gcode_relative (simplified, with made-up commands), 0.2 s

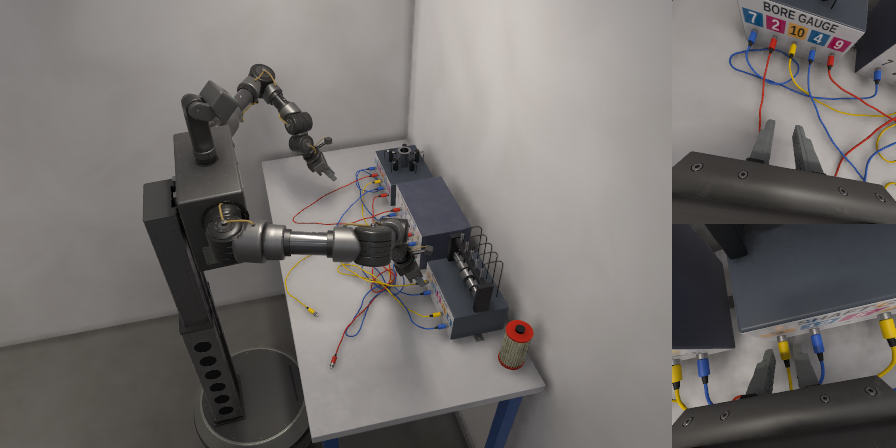R 653 -214 60, 46 -3 -89, -5 -100 0, 26. L 495 359 123, 54 -1 -84, -1 -100 0, 26. Base. Camera 133 -1316 1413, 16 72 -67, 97 -25 -4

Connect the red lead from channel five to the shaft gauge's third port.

T1 G91 G1 X-16.9 Y-2.0 Z24.8 A0.0 B0.0 C-2.0 S25.7
